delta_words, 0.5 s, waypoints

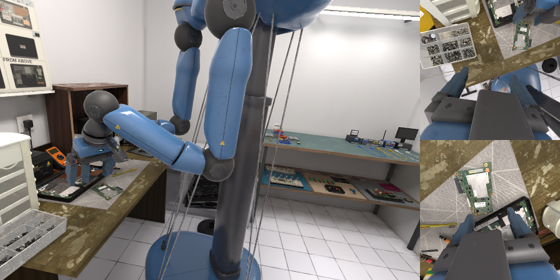R -415 427 762, -10 99 -6, -45 -10 -89, 76. L -314 305 553, -29 93 21, 60 0 80, 94. Base. Camera 491, 3 29 96, 100 -10 0

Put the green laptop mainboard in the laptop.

R right 15 down 12 away 11 tipnear 1 cw 3 tipleft 1 L right 0 B500500500
